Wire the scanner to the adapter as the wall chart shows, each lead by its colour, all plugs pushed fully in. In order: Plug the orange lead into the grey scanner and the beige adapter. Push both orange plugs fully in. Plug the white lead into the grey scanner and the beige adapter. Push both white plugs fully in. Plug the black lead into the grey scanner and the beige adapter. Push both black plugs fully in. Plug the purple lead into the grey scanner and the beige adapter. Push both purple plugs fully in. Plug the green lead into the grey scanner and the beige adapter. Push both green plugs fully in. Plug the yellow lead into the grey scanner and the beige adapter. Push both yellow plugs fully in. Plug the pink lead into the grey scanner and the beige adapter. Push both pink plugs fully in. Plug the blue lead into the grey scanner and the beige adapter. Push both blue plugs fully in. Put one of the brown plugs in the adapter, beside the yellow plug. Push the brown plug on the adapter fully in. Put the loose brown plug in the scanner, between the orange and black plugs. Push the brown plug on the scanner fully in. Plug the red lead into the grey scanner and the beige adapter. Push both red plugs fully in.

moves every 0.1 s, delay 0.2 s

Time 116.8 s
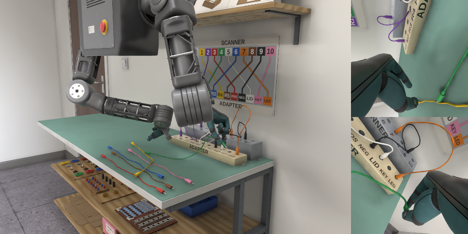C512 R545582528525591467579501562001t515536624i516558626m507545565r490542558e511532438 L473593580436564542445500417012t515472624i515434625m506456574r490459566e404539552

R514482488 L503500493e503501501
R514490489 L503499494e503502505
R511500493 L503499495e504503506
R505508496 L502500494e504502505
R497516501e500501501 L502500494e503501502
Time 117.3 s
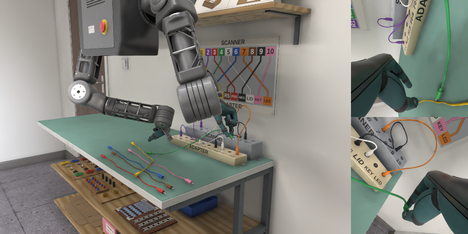C512 R553573523525591467579501562001t515536624i516558626m507545565r490542558e516527432 L475593577436564542445500417012t515472624i515434625m506456574r490459566e406540554

R492521506 L502500494e503500500
R492519506 L502500495e502501502
R493513504 L501500497e502502504
R497506502 Le501501504
R499502501
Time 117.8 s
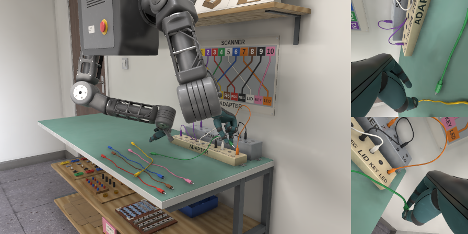C512 R550582524525591466579501561001t515536624i516558626m507545565r490542558e514529434 L476593574436564542445500417012t515472624i515434625m506456574r490459566e407541555

hold
L500500500500501500500
hold
L500502500500499499500
L501512501497496495500
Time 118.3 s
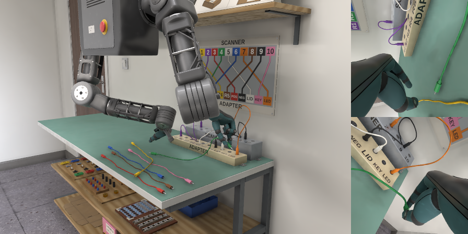C512 R550583524525591467579501562001t515536624i516558626m507545565r490542558e514529434 L476593574436564543444500417012t515472624i515434625m506456574r490459566e407541556

L502523501494494491500
L501530501494494490500
L501531501495494491500
L501524500e503502504
L501515501499499498500e504503508
